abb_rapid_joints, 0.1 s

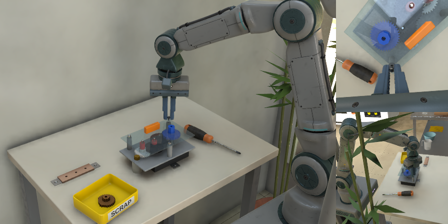R joints -2 15 21 104 -6 63 -116, 486 155 956, -1 0 -100, 62 79 -1, 8. Torso joints 398. Camera -422 875 1617, 68 -54 -49, -61 -79 2
MoveAbsJ [-2.0,14.6,21.3,104.0,-5.9,62.8,-116.4], vmax, fine, tool0;
g_MoveTo 8.0;
Set_torso [398.5];

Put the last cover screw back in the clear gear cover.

MoveAbsJ [-2.1,14.9,21.3,104.4,-6.1,62.2,-116.2], vmax, fine, tool0;
g_MoveTo 0.1;
